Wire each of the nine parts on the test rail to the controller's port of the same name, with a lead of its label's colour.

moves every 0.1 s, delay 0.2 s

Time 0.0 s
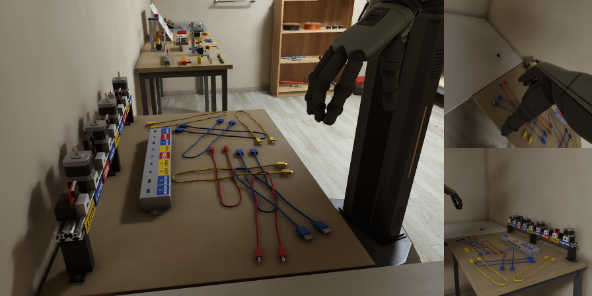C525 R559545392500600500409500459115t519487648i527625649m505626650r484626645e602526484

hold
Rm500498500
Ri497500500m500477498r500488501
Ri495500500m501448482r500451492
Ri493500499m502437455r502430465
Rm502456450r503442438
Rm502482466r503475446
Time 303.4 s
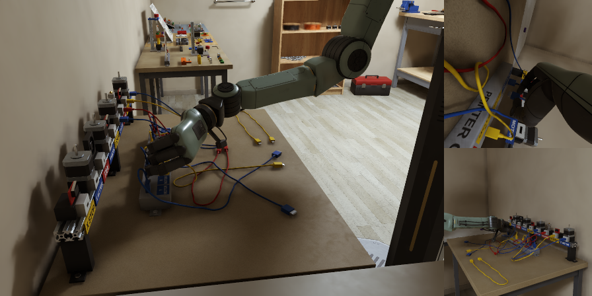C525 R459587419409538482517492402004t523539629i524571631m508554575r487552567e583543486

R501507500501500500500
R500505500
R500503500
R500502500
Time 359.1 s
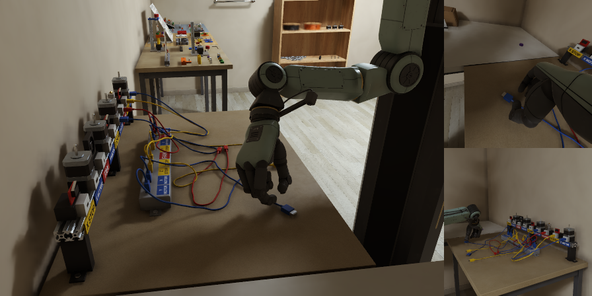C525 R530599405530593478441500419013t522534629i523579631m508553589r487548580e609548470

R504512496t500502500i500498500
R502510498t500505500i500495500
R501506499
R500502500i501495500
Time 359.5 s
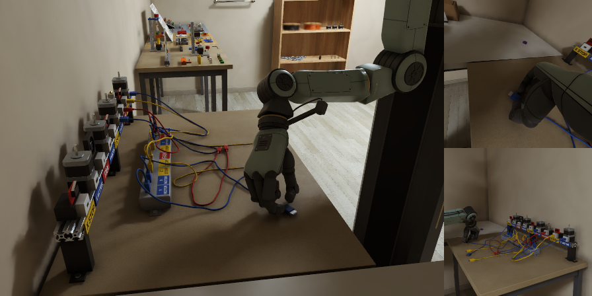C525 R533604402528594480442501419012t522534629i523578631m508553589r487548580e611548471

Rt500499500i501495500
Rt501504497i502493496m500500499r500500498
Rt502512493i502488492m500500496r500500496
Rt501509495i501493495
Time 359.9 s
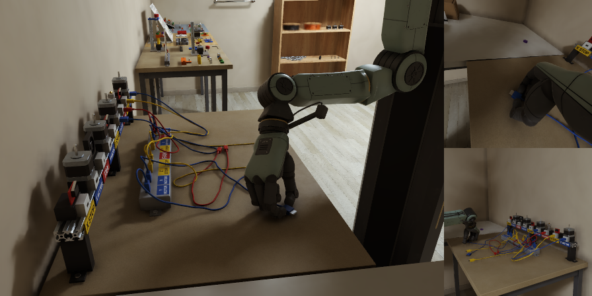C525 R533605402528594480441500419006t522538629i524573631m508552589r487548580e611548471

Rt501510497i501491497m500500496r500500496
Rt501509497m500500496r500500497
Rt502510497m500500496r500500497
Ri502490495m500500496r500501497
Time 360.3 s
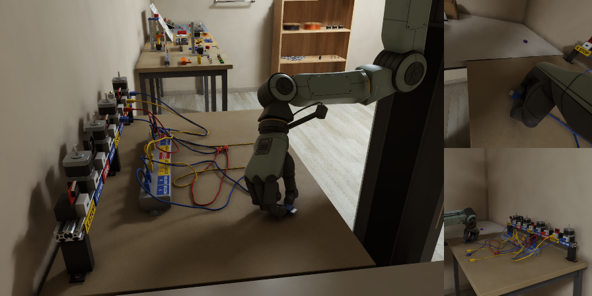C525 R533605402528594480441500419004t522539627i524571630m508553585r487548575e611548471

hold
Ri502491495m500500497r500501497
R498495500500501500500t501508497m500500497r500501497
R495489499501504500500i501492496m500501497
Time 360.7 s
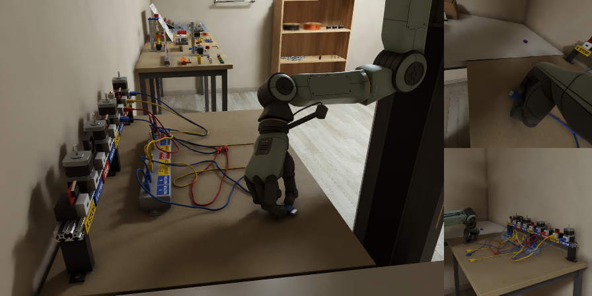C525 R533605402528594480441500419004t522539628i524571631m508553580r487549571e611548471

R489484498502509499500t501507497r500501498
R483481498503514498500i501493496r500502499
R476480497504521498500t502509497i502491496
R471480496504526499500t502511495i502489494
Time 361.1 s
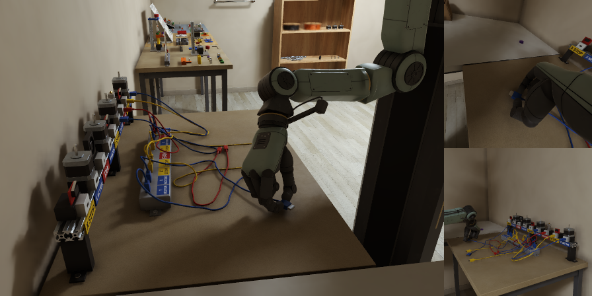C525 R531601401527594479436502423004t522539628i524571631m508554576r487550568e611548471

R469481495504528499500t502512494i502488493
R468483495503529499500t502514494i502486493
R468485496503530500500t502515493i503485491
R469487497503531501500
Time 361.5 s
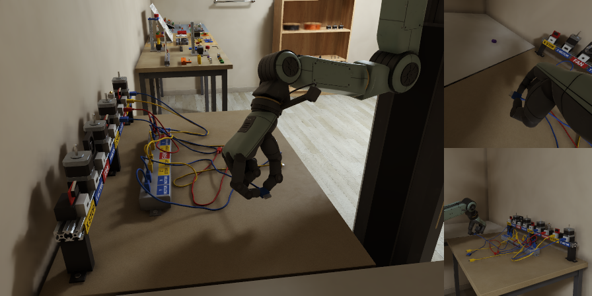C525 R519592400522594476413508452004t522539628i524571631m508554576r487552568e607548470

R470489496502530502500
R470491495502530503500t503515493
R471492495503530503500
R471493494503530503500
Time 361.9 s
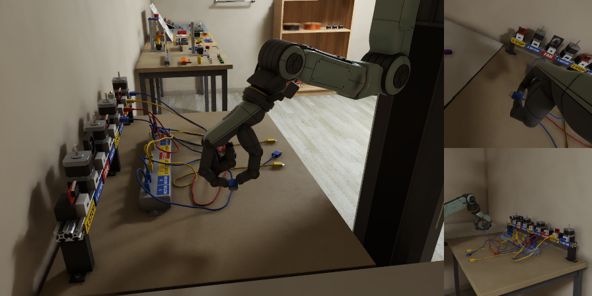C525 R504586398509595471400508496004t522539628i524571631m508554576r487552568e599549466

R471494494502530503500
R471494494502530502500
R472494495503530502500
R472495495503530502500
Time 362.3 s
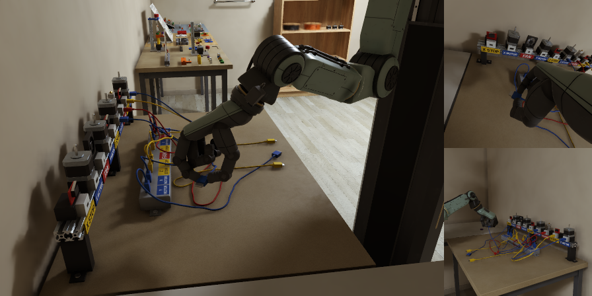C525 R491583395492596474409504541004t522539628i524571631m508554576r487552568e588547456

R472495495503530502500
R473494495503529502500
R474493494502527502500
R475494494501525503500
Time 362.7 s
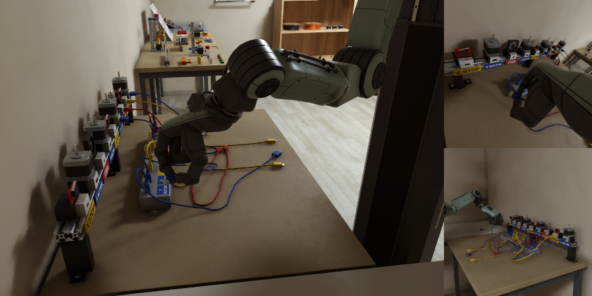C525 R477581394479597484437499578004t522539628i524571631m508554576r487552568e573541440

R476495496500523503500
R477496497500520504500
R478497497500517504500
R479501498500513503500
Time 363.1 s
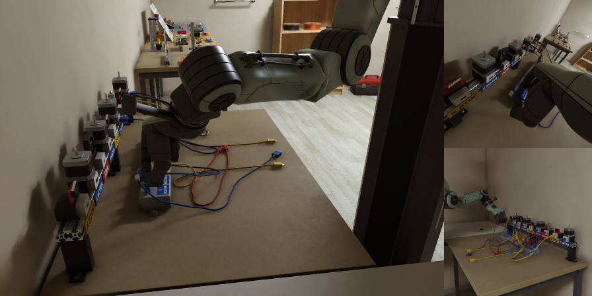C525 R466578392471596496472496596004t522539628i524571631m508554576r487552568e557529425

R479504498500508502500
R484505498499504501500
R490504499499502500500
Rt502514494i503486492
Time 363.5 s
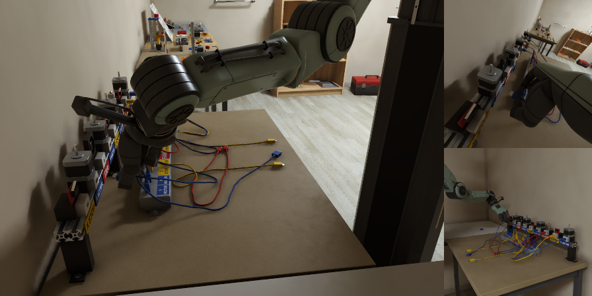C525 R456579391466594502492495600004t522539628i524571631m508554576r487552568e545516416

R498500500t502510496i502490494m500501499r499500499
Rt501506498i501493496
Rt502506498r500500499
hold
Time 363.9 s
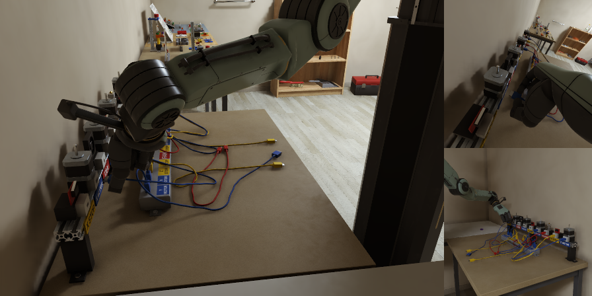C525 R453580390466594502494495600004t522539628i524571631m508554576r486552568e542512415

hold
hold
R497500501500495500500
R493501502499491500500
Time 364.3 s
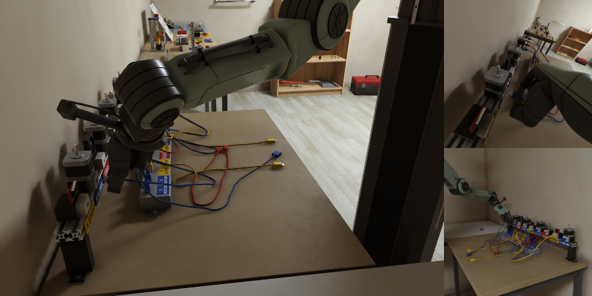C525 R453580390466594502494496600005t523539628i524571630m508555575r486552567e542512415

R493501502499494500500t501507497r500500501
R495500500t501506498
R496499499
R497500499
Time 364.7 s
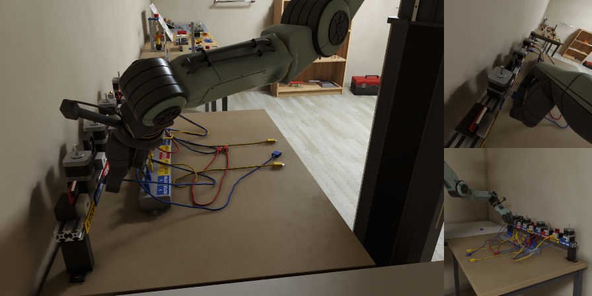C525 R451580391466594499486496599005t523539628i524571630m508555575r486552567e543515417

R498501500
Rt501507497
R498501500t501509497i501491496
R498502500t502511496i502490495
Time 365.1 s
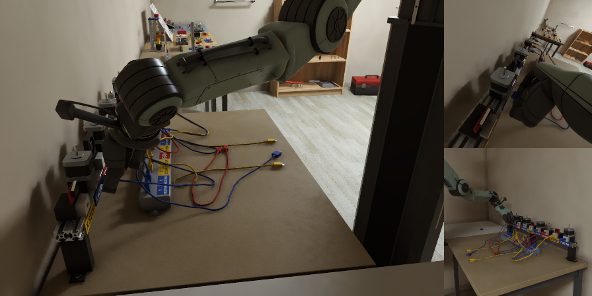C525 R450580391466594499485496599005t523539628i524571630m508555575r486552568e542514417

R497501500t502512495i502488494
R496500500t502514494i502487493
R495499500t503515493i503486492
R494499499
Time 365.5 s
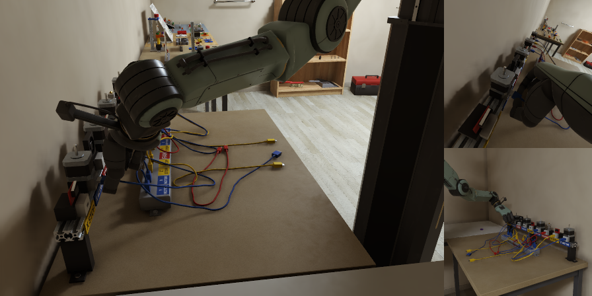C525 R449580391466594499485496599005t522539628i524571630m508555575r486552568e542513417

hold
R496500500
hold
hold
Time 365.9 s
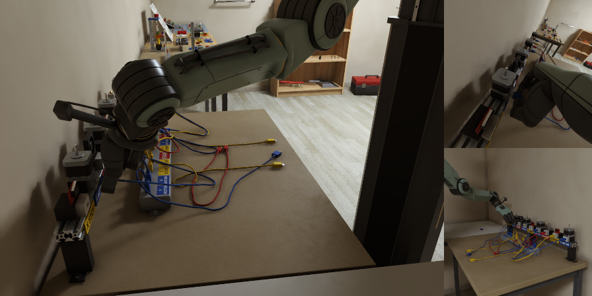C525 R449580391466594499486496599005t522539628i525571630m508555575r486552568e541512416

hold
hold
R496499499t504520490i503481488
R495499498t505521490i504480487
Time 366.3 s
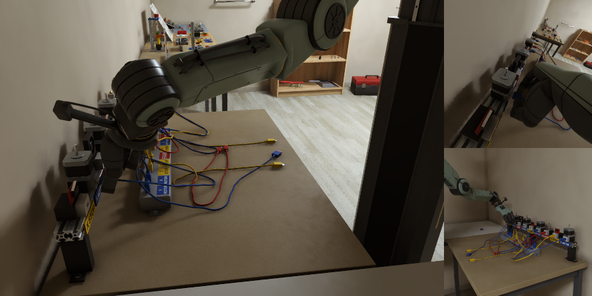C525 R449580391466594499485496599005t522539628i525571630m508555575r486552568e541512416

R494499498t505522489i504478486
R493499497
R493499497
R492498497
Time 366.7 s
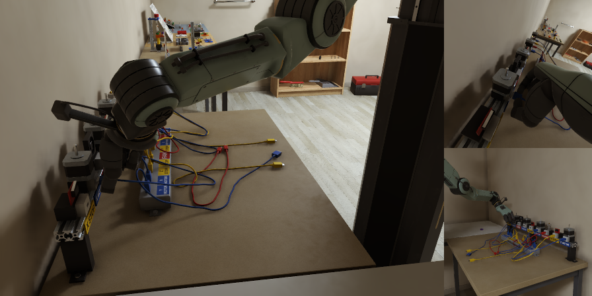C525 R448580391466594499486496599004t521540628i524571631m508555575r486552568e540511416

hold
Rt504522488i505478486
hold
hold
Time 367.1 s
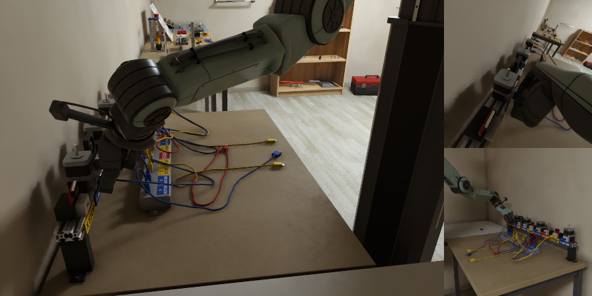C525 R447580390466594499486496599004t521540628i524571631m508555575r486552568e539510415

R499500499t502512495i502488494
R502500500t501500500i500499500
Rt500499500i500501500
R503501500
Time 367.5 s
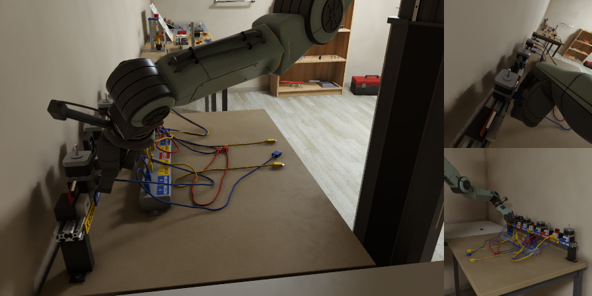C525 R447580390466594498486496599004t521540628i524572631m508555575r486552568e539510415

R508500501t500499500i500501500
R513500502t500499500
R511499502t500496500i500503500
R507499501t500497500i500503499m500500501r500499501
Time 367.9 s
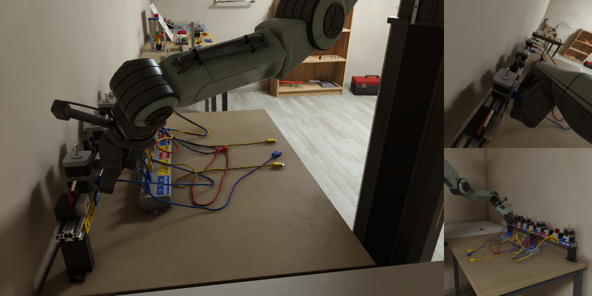C525 R449580390466594498485496599007t521538628i524573631m508555575r486552568e541513416

R504499500t500499500m500499506r500498506
Rm500499507
Rt501501500m500500507r500499507
Rm500500507r500499506
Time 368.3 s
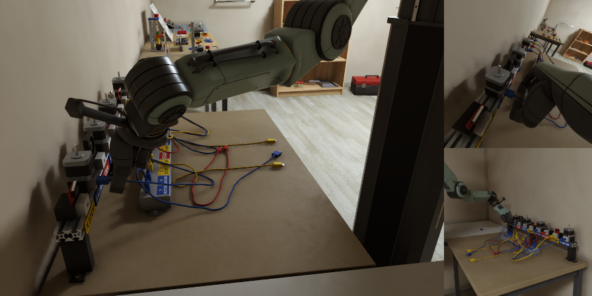C525 R453580391466594498485496599011t521535628i524576631m508554577r486551570e545517418

Rm500499506r500499505
Rm500499505r500499503
Rm500500502
Rm500500501
